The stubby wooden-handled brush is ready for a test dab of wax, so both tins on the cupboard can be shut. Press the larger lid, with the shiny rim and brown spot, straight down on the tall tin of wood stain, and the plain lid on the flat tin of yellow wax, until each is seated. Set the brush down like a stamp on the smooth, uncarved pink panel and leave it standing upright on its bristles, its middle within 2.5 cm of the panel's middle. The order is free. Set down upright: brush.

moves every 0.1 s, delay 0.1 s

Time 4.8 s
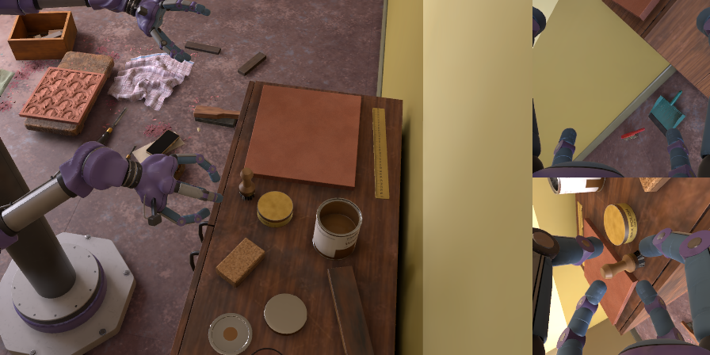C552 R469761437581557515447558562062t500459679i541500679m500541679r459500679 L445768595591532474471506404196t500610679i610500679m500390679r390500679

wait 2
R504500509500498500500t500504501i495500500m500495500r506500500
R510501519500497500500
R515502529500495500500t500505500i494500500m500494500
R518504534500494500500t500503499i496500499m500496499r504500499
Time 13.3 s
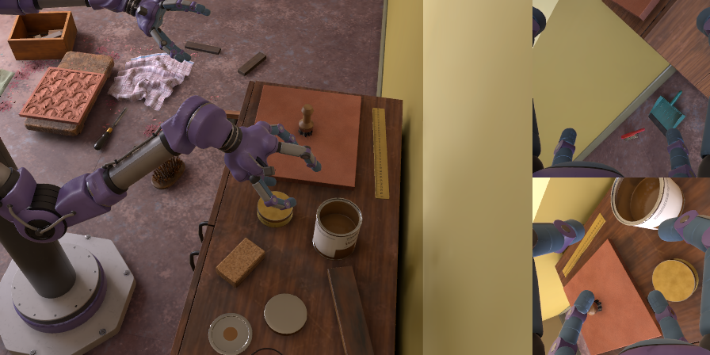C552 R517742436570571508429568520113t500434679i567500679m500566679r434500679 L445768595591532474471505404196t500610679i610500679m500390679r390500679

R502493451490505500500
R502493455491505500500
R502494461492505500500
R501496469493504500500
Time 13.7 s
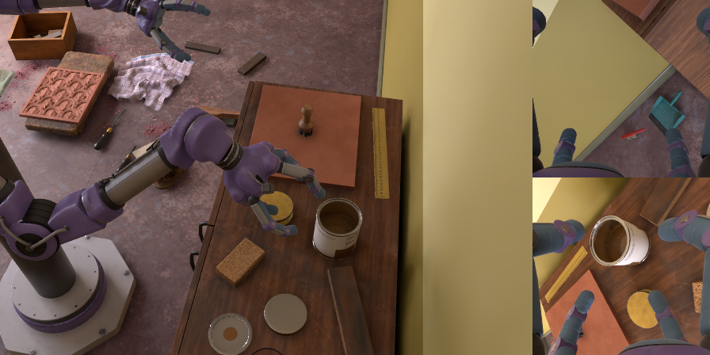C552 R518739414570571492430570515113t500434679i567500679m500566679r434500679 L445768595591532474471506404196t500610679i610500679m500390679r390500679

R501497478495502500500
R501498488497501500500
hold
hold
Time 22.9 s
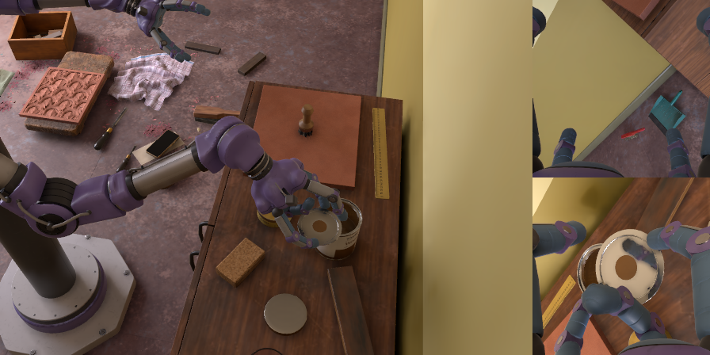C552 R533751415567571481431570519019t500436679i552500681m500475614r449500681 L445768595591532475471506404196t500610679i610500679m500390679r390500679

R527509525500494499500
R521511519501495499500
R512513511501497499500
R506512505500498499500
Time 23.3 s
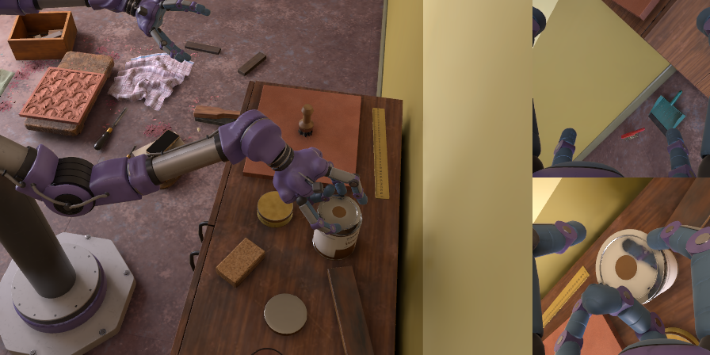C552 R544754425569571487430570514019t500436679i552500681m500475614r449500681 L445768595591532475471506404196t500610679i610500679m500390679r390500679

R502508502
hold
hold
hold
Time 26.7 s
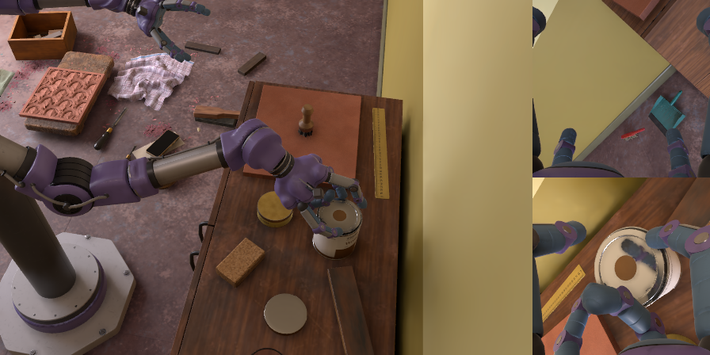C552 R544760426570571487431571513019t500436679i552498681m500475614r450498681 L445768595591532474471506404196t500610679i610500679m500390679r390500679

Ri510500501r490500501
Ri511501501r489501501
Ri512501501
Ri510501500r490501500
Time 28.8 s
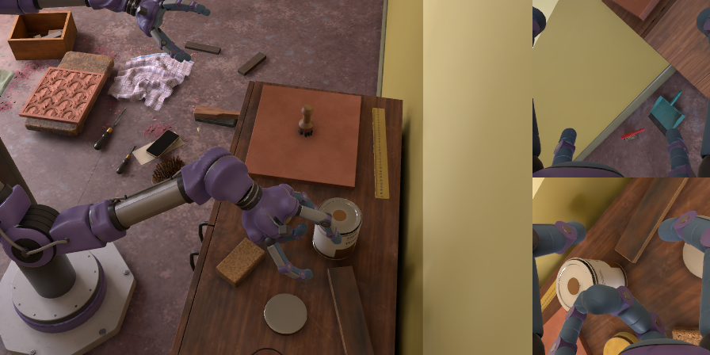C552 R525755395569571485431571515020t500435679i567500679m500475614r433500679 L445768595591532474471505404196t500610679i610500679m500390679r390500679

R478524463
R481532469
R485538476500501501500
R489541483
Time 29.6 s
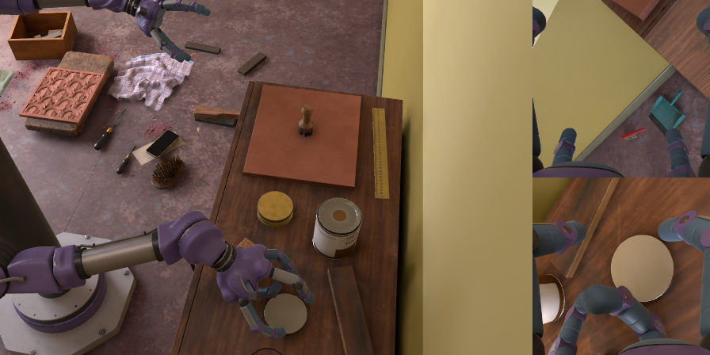C552 R514780378569571483431571516020t500435679i567500679m500475614r433500679 L445768595591532474471506404196t500610679i610500679m500390679r390500679

R498508498
hold
R500500500
hold
R500501500
R500504500
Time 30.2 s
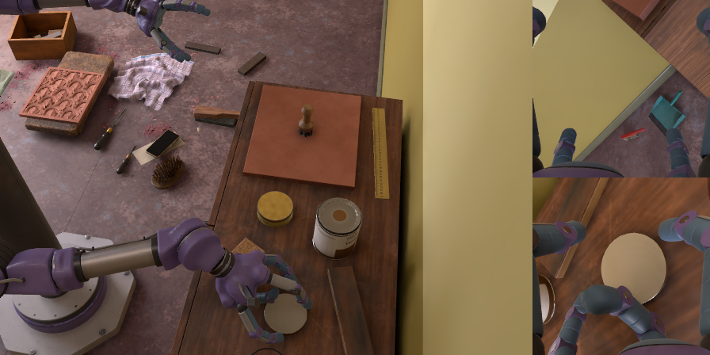C552 R514783377569571483431571516020t500435679i567500679m500475614r433500679 L445768595591532474471506404196t500610679i610500679m500390679r390500679

R501508500
R501509500
R500507500
hold
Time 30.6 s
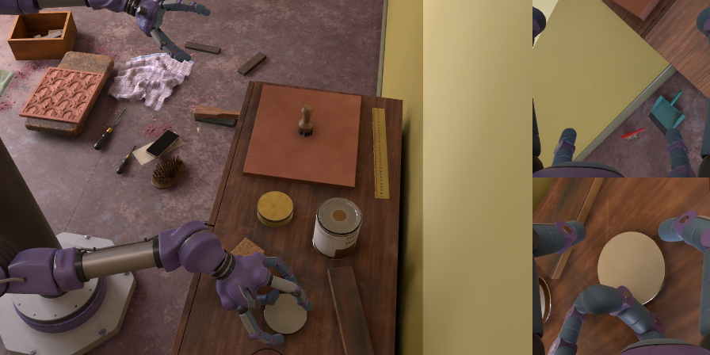C552 R514786377569571483431571516020t500435679i567500679m500475614r433500679 L445768595591532474471506404196t500610679i610500679m500390679r390500679

hold
R500500500
hold
Ri489500500r511500500
Ri492500501r508500501
Ri492500501r508500501
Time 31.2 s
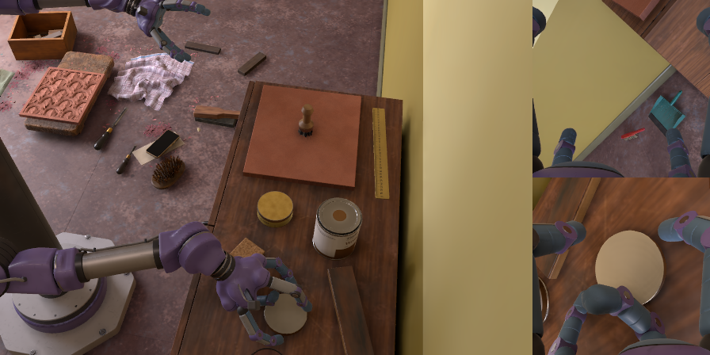C552 R514787377569571483431571516020t500435679i566500679m500475614r434500679 L445768595591532474471506404196t500610679i610500679m500390679r390500679

Ri492500501r508500501
Ri492500501r508500501
Ri491500500r509500500
Ri490500500r510500500
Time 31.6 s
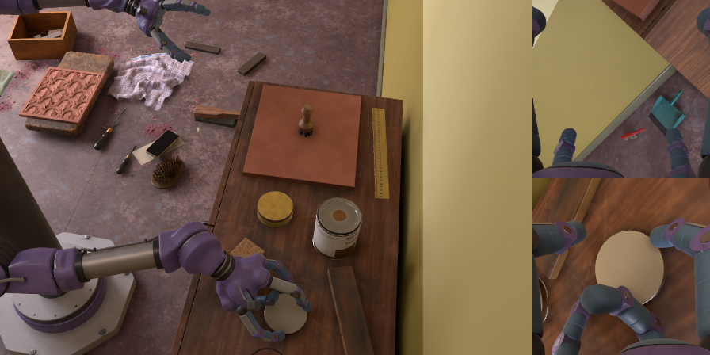C552 R514787377569571483431571516020t500436679i553500681m500475614r446500681 L445768595591532474471506404196t500610679i610500679m500390679r390500679

Ri490500499r510500499
Ri489500498r510501498
Ri488501497r512502498
Ri487501497r512502497
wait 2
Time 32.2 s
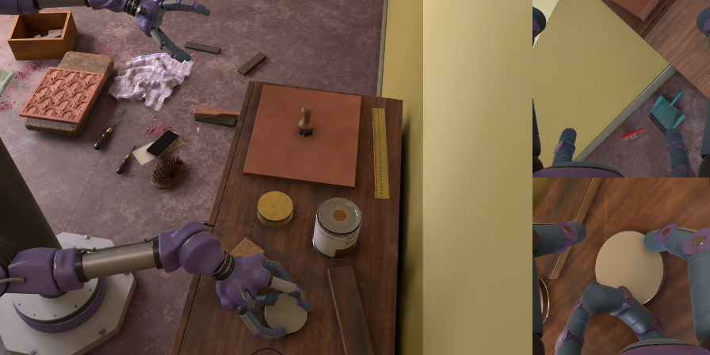C552 R514786377569571483431571517019t500436679i548500681m500475614r452499681 L445768595591532474471506404196t500610679i610500679m500390679r390500679

R500495503
R500487507
R499480513500499500500
R498478518500498500500
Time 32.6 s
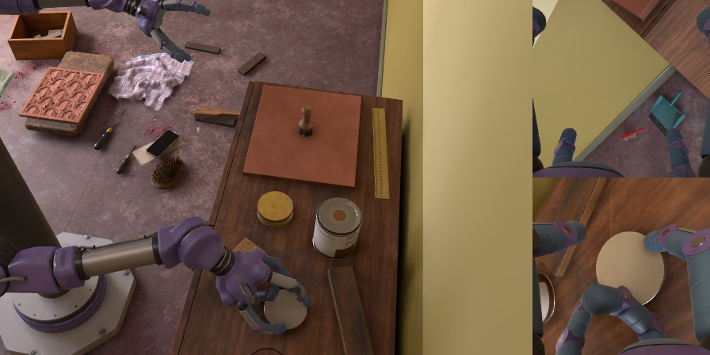C552 R513782380569571484431571516019t500436679i548500681m500475614r452501681 L445768595591532474471506404196t500610679i610500679m500390679r390500679

R498478527500498500500
R498480537500497500500
R497484544500497500500
R496489547500497500500
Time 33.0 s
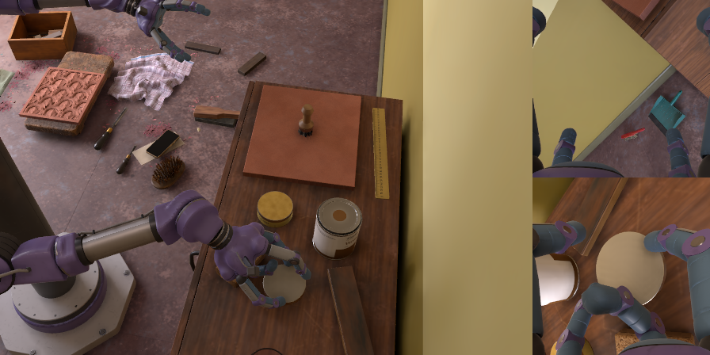C552 R513774392570570486431571514019t500436679i548500681m500475614r452501681 L445768595591532474471506404196t500610679i610500679m500390679r390500679

R496493548500496500500
R496495549500496501500
R496496549500496501500
R496497549500496500500
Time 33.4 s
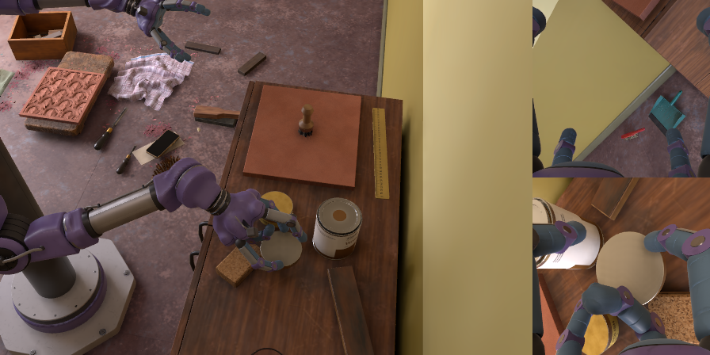C552 R511771413570571490430570510019t500436679i548500681m500475614r452501681 L445768595591532475471506404196t500610679i610500679m500390679r390500679

R496498548501496500500
R496499548501497500500
R496501544500497500500
R496504539500497500500
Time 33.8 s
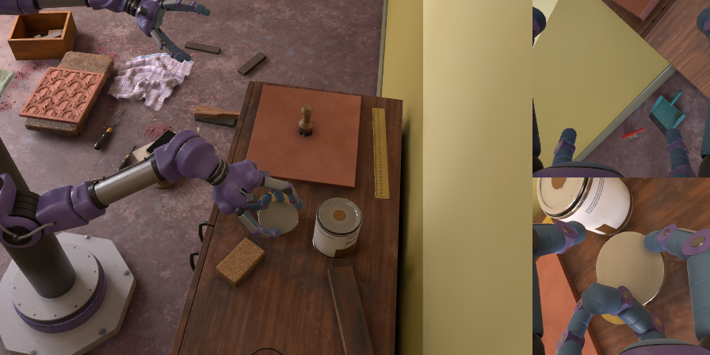C552 R509770433570571494429571507019t500436679i548500681m500475614r452501681 L445768595591532475471506404196t500610679i610500679m500390679r390500679

R498506531500497500500
R498508525
R499510516
R499510508500499500500
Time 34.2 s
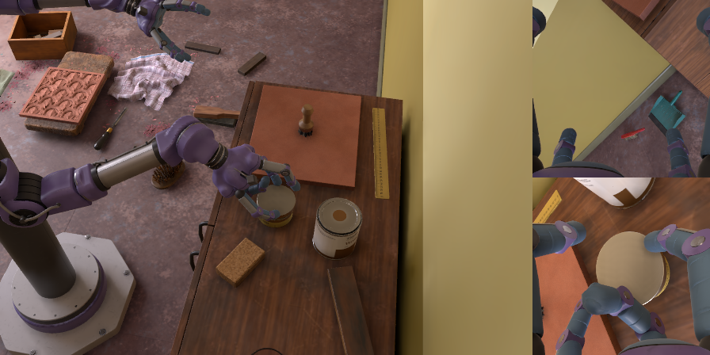C552 R508773446570571496429570504019t500436679i548500681m500475614r452501681 L445768595591532474471506404196t500610679i610500679m500390679r390500679

R500506503
hold
hold
R500500499
hold
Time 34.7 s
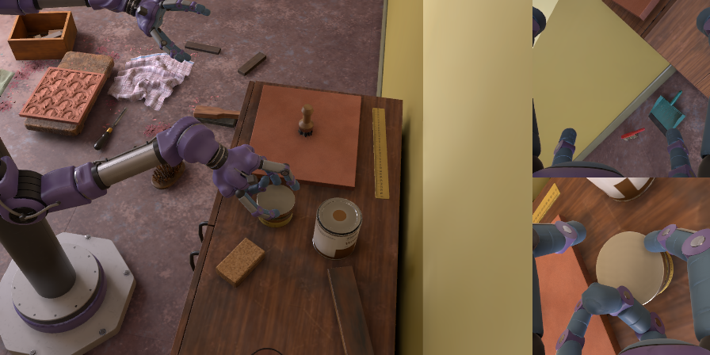C552 R508775447570571496429570504019t500436679i548500681m500475614r452501681 L445768595591532474471506404196t500610679i610500679m500390679r390500679

hold
R500501499
R500503499
R500505499
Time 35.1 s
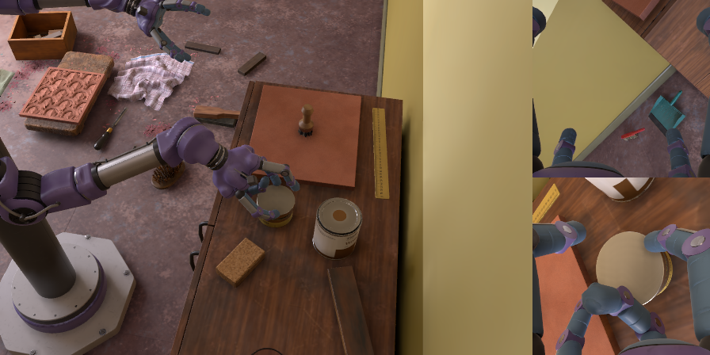C552 R508775447570571496429570504019t500436679i548500681m500475614r452501681 L445768595591532474471506404196t500610679i610500679m500390679r390500679

R500506500
R500506500
R500507500
R500507500
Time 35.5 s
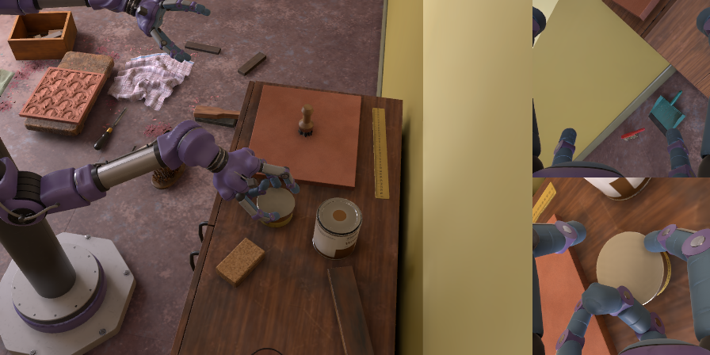C552 R508778447570571496429571504019t500436679i548500681m500475614r452501681 L445768595591532474471506404196t500610679i610500679m500390679r390500679

R499508500
R499510500
R499511500501500500500i488505497
R499510500i488503497
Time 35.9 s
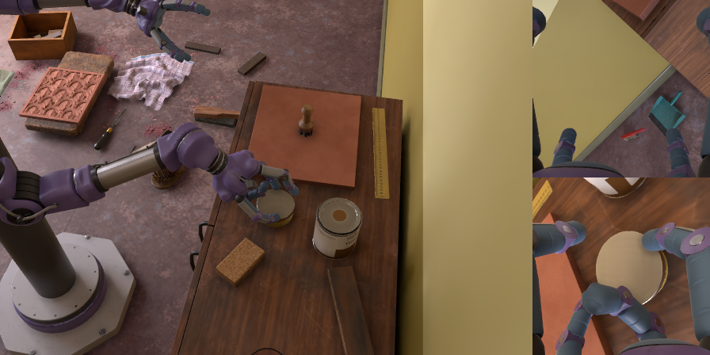C552 R508780447571570496430571504019t500436679i548498682m500475614r452499681 L445768595591532474471506404196t500610679i610500679m500390679r390500679

R498512500r511503497
R498515500r510505498
R498518500r510507498
R498521499r512506497
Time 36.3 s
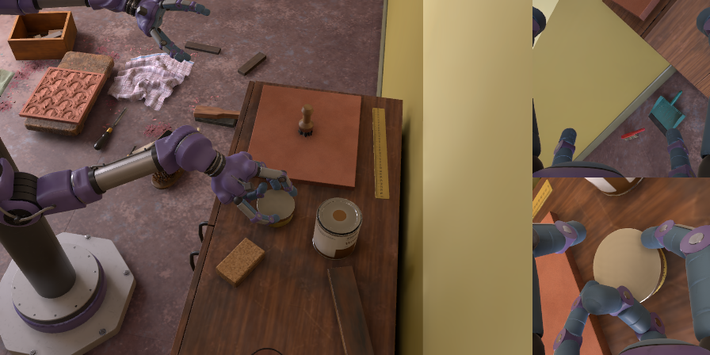C552 R507781447572569496431572504019t500436679i548493681m500475614r452494681 L445768595591532474471506404196t500610679i610500679m500390679r390500679

R498524499
R498526499
R499527499
R499528499
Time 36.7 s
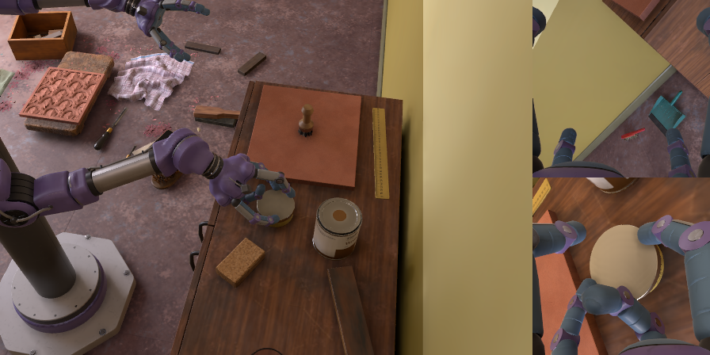C552 R506783447573568496432573504019t500436679i549488680m500475614r452489679 L445768595591532474471506404196t500610679i610500679m500390679r390500679

R500529499
hold
R501525499
R503518499
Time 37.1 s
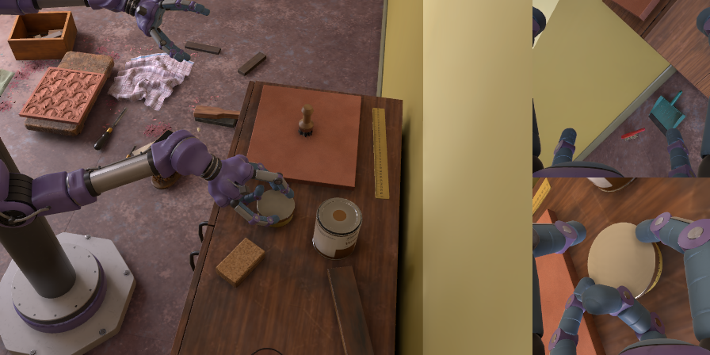C552 R506783447574567496433574504019t500436679i549485680m500475614r452486679 L445768595591532474471506404196t500610679i610500679m500390679r390500679

R505509499
R507500499
R507495499
R504496499
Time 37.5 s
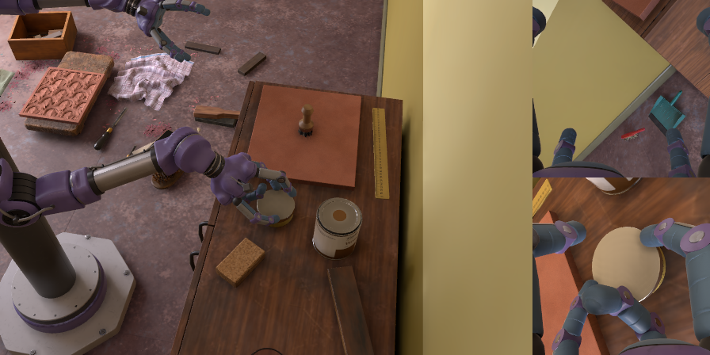C552 R508781447572570496430572504019t500436679i549496681m500475614r452497680 L445768595591532474471506404196t500610679i610500679m500390679r390500679

Ri486502497r513503497
Ri486500496r514500496
Ri486499496
Ri510500500r490500500
Ri510501501r490501501
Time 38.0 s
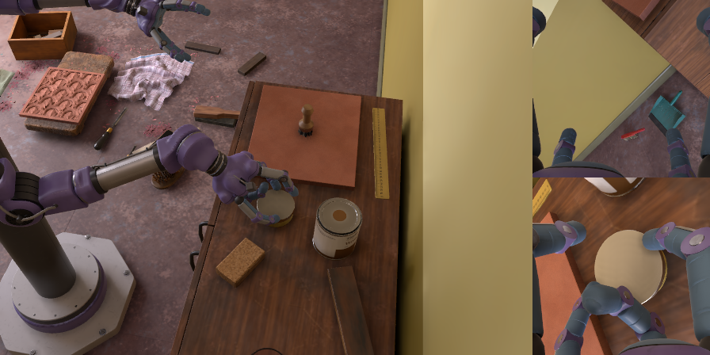C552 R508780447571571496430571504019t500436679i548497682m500475614r452498681 L445768595591532474471506404196t500610679i610500679m500390679r390500679

Ri511502501r489502501
Ri512502501r487502501
Ri508501499r491501499
Ri505501498
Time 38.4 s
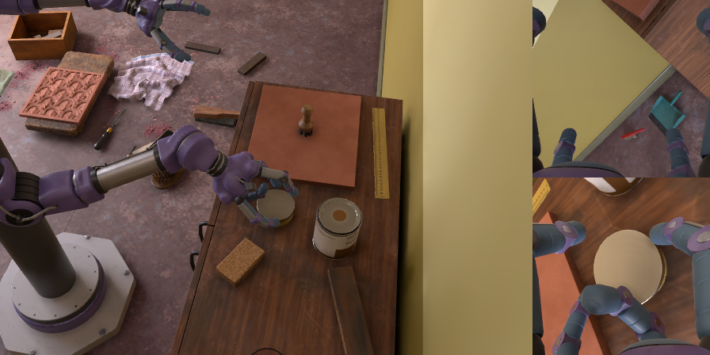C552 R508781447571571496429571504019t500436679i559499682m500475614r441499682 L445768595591532474471506404196t500610679i610500679m500390679r390500679

Ri505501498r495500498
Ri504501498
hold
hold
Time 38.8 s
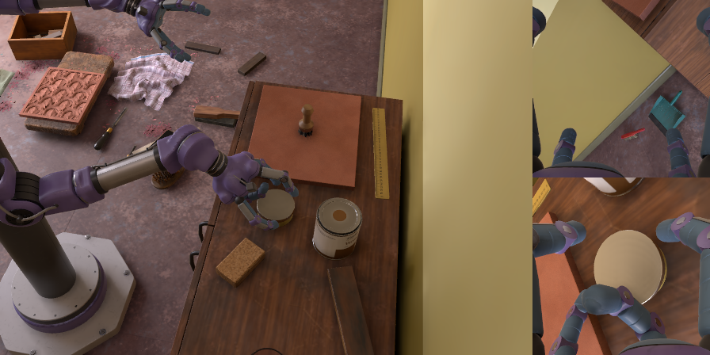C552 R508781447571571496429571504020t500435679i566500680m500475614r434500680 L445768595591532474471506404196t500610679i610500679m500390679r390500679

Ri501500499
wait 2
R500489500
R498478500
R492468500
